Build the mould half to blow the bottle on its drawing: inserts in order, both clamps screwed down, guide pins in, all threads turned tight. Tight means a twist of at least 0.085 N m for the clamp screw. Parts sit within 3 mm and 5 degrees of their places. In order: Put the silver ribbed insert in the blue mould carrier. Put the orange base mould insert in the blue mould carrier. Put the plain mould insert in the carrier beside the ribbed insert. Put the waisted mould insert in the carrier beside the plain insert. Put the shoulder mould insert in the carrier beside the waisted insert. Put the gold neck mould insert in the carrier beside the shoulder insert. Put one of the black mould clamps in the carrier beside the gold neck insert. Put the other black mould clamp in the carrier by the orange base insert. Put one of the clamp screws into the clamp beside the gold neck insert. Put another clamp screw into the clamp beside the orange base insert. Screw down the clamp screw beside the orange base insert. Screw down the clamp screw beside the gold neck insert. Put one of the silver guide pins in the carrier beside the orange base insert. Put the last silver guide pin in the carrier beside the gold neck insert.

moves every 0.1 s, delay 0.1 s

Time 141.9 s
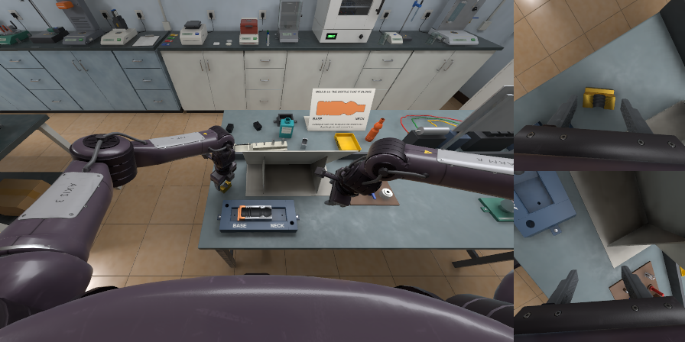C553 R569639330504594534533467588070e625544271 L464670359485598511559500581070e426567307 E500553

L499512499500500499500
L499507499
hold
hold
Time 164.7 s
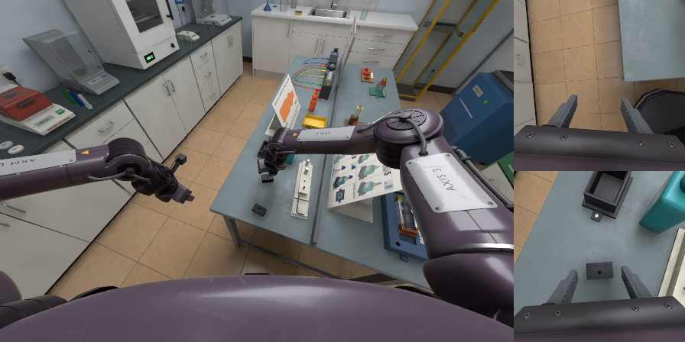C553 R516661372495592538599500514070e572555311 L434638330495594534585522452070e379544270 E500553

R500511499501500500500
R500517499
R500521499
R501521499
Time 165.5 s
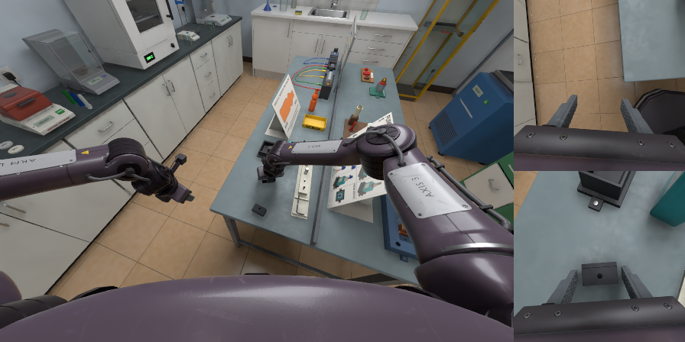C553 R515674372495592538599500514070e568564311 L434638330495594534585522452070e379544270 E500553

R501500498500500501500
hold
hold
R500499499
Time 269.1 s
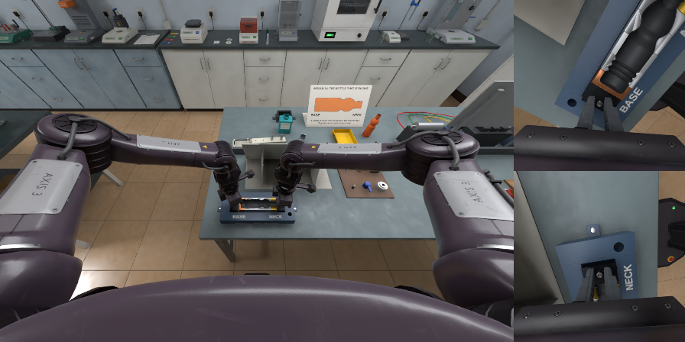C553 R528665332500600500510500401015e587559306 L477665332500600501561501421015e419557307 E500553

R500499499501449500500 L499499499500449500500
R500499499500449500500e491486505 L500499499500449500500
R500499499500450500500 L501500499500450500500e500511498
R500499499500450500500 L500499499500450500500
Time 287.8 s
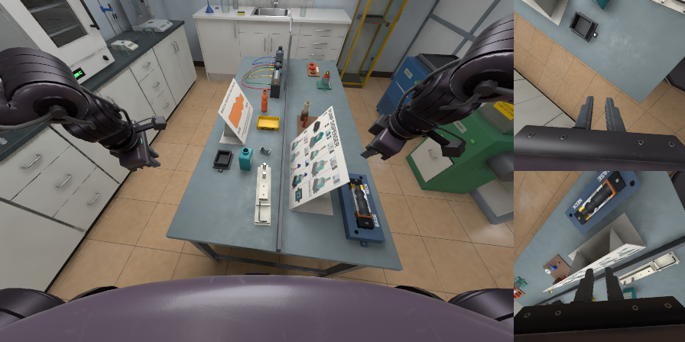C553 R579589336504594534436529429018e626526259 L426598335495594534533534412019e377528261 E500553

L503502501500499499515
L511504504500499498500
L522507508499498497500
L532511512499496496500
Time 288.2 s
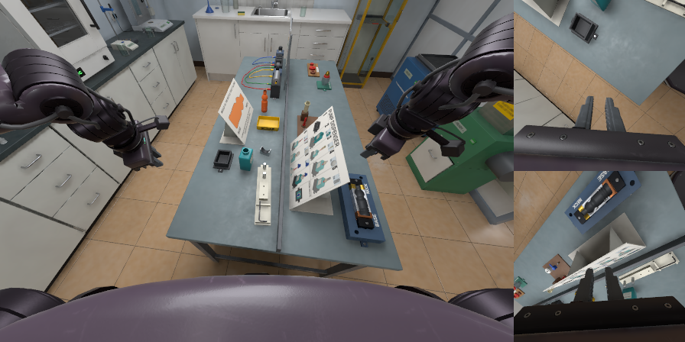C553 R579589336505594534436529429018e627526259 L430600337497594534535532412019e380526265 E500553

L541516516499495495500
L547519519498494494500
L548522519498494493500e533495542
L548524519498494493500e533500539
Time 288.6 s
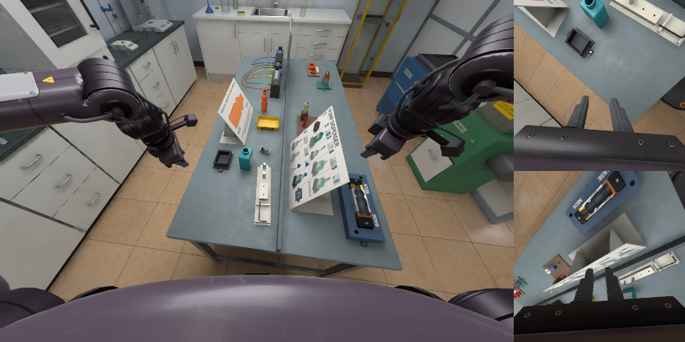C553 R579589336505594534436529429018e626526259 L448608345502595531545527415034e392522283 E500553

L545526518498494493500e533506536
L543527517498494493500e532512533
L542527516499495494500
L541528516499495494500
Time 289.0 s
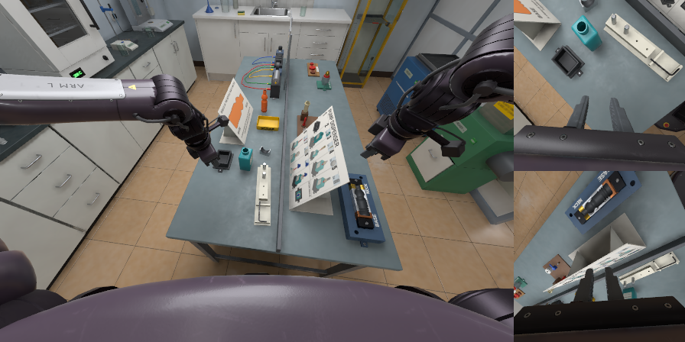C553 R579589335505594534436529429018e626526259 L469620353508596527555518419034e407527298 E500553

L539530517498495494500
L539531517498495494500
L539532517498495494500
L539534517498495495500
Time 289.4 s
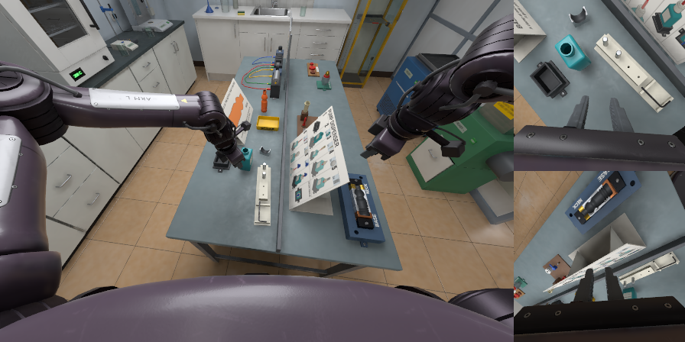C553 R579589335505594534436529429018e626526258 L487634361515596524562510422034e422538308 E500553

L538536516498495495500
L537535515499495495500
L531531514499495495500
L523524511499496496500
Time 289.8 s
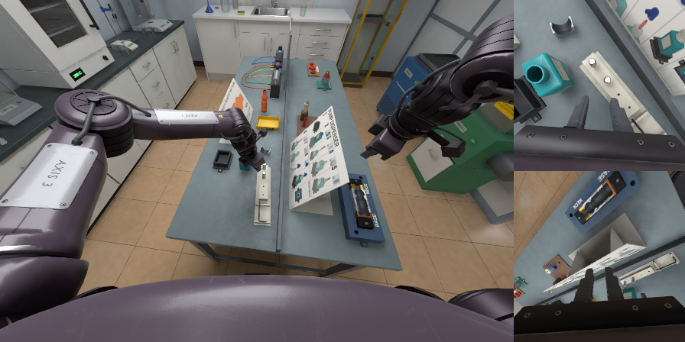C553 R579589335505594534436529429018e626526258 L505651368520596522569503427034e439552312 E500553

L514515507
L506508503500499499500
L501502501
hold
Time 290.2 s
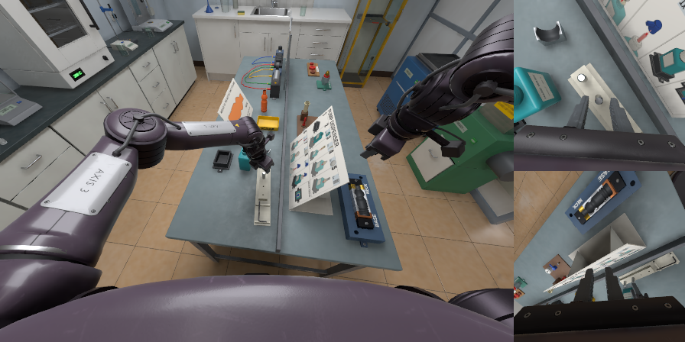C553 R579589335504594534436529429018e626526258 L511657371522595521571499430034e445556312 E500553

hold
hold
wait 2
L498499499
hold
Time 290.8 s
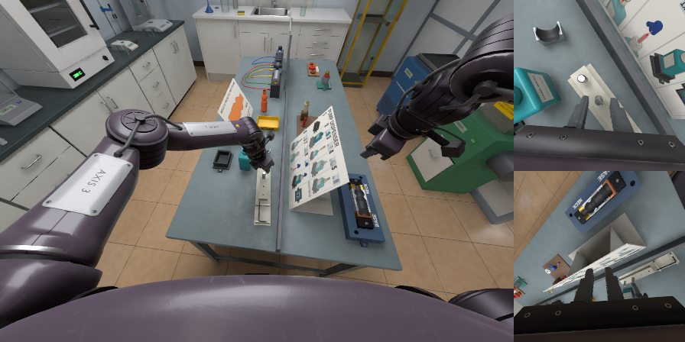C553 R579589335504594534436529429018e626526258 L511657371522595522571500430034e445556312 E500553

L498499499
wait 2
L499503498
L499508497501500500500
L499512497
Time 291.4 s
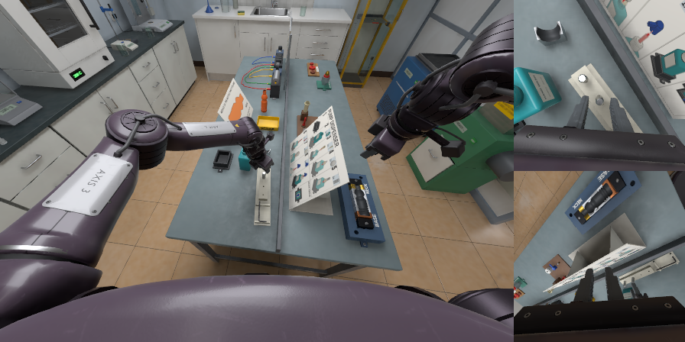C553 R579589335504594534436529429018e626526258 L510658371522595522571500430034e445557312 E500553

L500514498
L500514499
L498513499
L498509499
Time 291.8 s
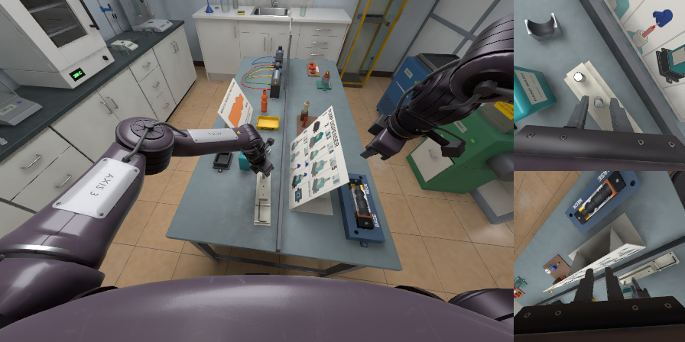C553 R579589335504594534436529429018e626526258 L511665371522595522571500430034e447561311 E500553

L499506499
hold
hold
hold
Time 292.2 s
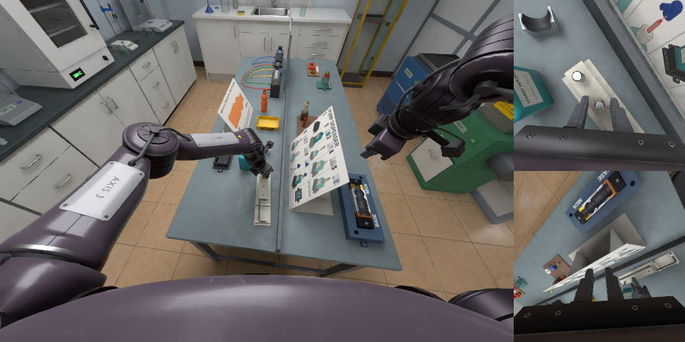C553 R579589335504594534436529429018e626526258 L511667371522595522571500429034e447563311 E500553

R499499498500500500516 L499499498500500500466
hold
hold
L499499499
hold
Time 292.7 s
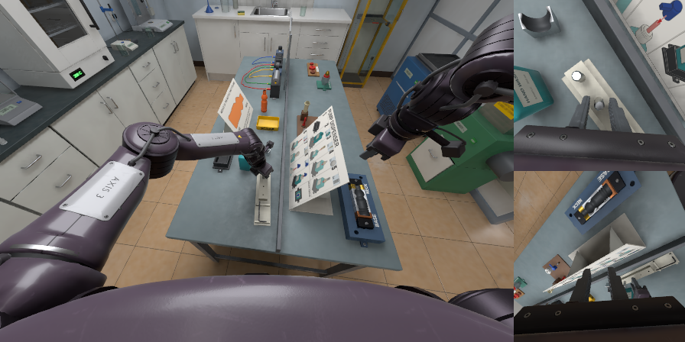C553 R579589335504594534436529429034e626526258 L511667371522595522571500429015e448563311 E500553

hold
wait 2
R497500500500499499500 L499497499
R495501502500496499500 L499495499
R490504505500491498500 L498489499
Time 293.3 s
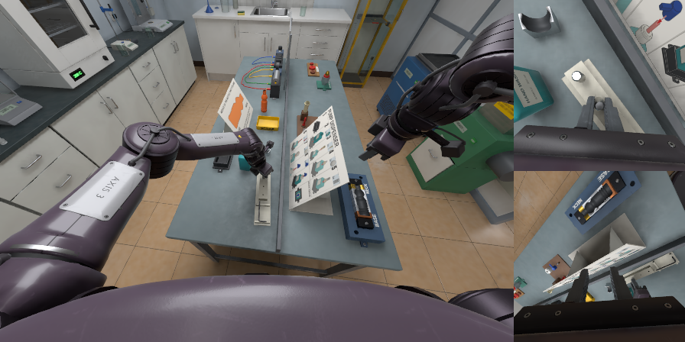C553 R578589335505594534437529428034e625525259 L511667371522595522571500429015e447562311 E500553

R485507508499484496500 L497481498
R480511512499478494500 L493474495
R476514516499474492500 L485471491501500501500
R473516517499472492500e481487527 L476471486501500502500e475475500
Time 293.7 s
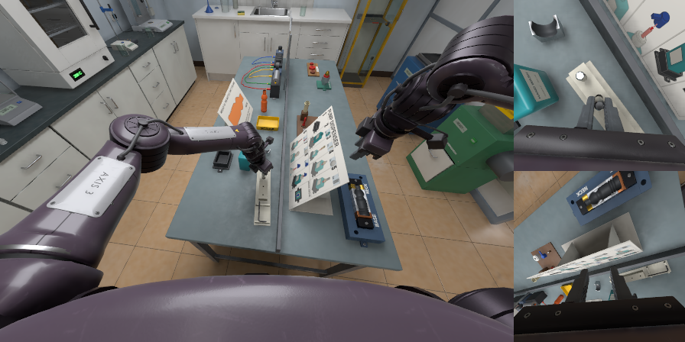C553 R572593341502594533462531413034e620522267 L508658370522595523571501430015e440555312 E500553

R472517517499471492500 L465474480501500504500
R473518517500471492500 L457478476501499504500
R473519517500471493500 L453483473502499505500
R473520517500471493500e481506528 L451486472502500505500
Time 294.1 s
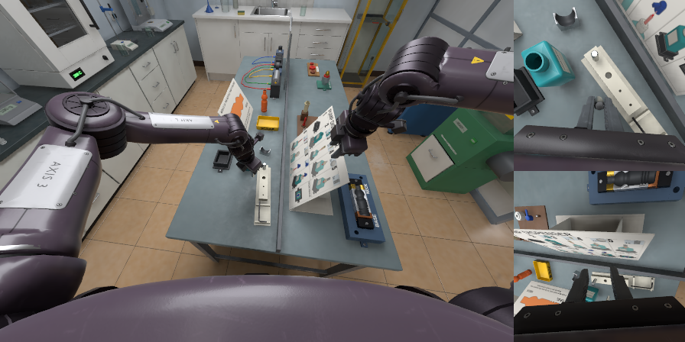C553 R560602349499595532508532406034e612518279 L493647361516595525571506430015e423544308 E500553

R474521517500471493500e480508528 L451486472501499505500
R474522518501471493500 L451487473501499505500
R474523518501470493500 L451488473502499505500
R473524517501470493500 L451491472502499505500e465489475
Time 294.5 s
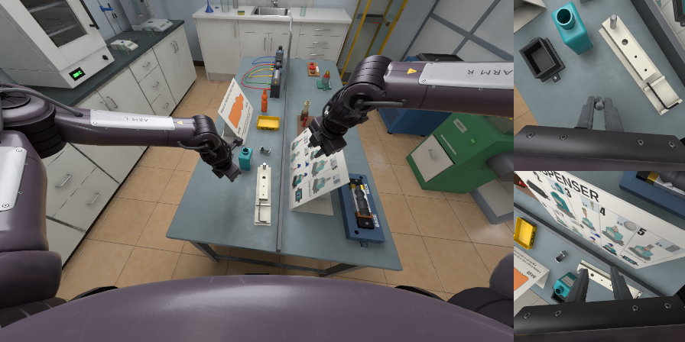C553 R549612358496595531552528419034e602521291 L471641349509595529571514431015e404538299 E500553

R473525517502471493500 L451492472502499505500e466493472
R474526518502471493500 L452494472502499505500e464505468
R475527518502471494500e474519522 L452497473502499505500e463512463
R475528518502470494500e474521521 L456499475502499505500e467516462
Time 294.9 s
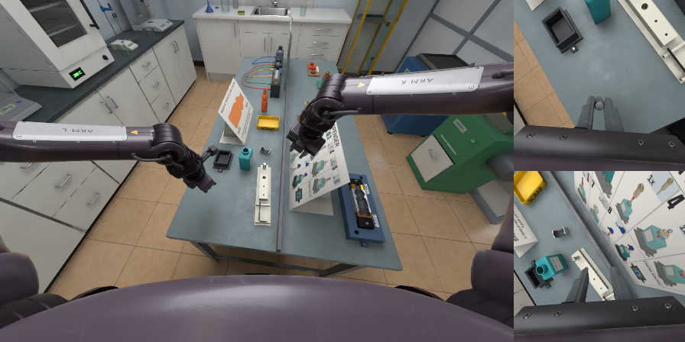C553 R537624366493595529585521452034e591526301 L450638337501595532571522433015e388538283 E500553

R475529517503470494500e472523520 L463500479501499504500
R475529518503471494500e471526518 L473501484501500503500
R476531518503471494500 L484501490501500502500e490508483
R476532518504471494500e467528514 L493500495e497507495
